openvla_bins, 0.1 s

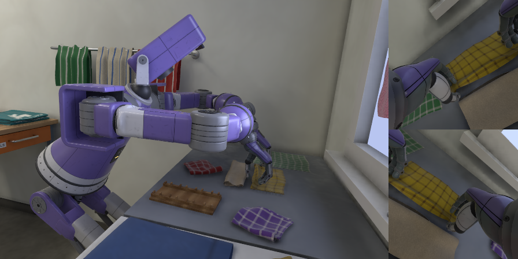R 218 172 900, -21 95 25, 94 26 -23, 26, tips 15 26 124, 21 68 125, 4 68 125, -13 68 122. L 268 138 1074, -20 95 25, -94 -26 23, 26, tips 15 -26 124, 21 -67 125, 4 -68 125, -12 -68 121. Base. Camera 1157, 6 -98 -21

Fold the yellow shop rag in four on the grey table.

127 126 128 130 128 133 70 128 128 128 128 128 128 128 128 128 128 128 128 126 127 128 130 127 132 70 128 128 128 128 128 128 128 128 128 128 128 128 128 128 128
